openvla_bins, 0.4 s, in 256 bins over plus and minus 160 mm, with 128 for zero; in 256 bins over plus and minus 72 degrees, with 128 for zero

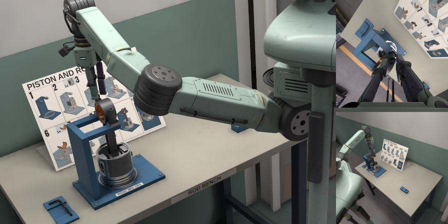R -205 -60 1555, 12 88 47, 22 -48 85, 20. Base. Camera 1711, -11 -88 -47

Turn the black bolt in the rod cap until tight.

129 127 129 119 60 92 43 128 128 128
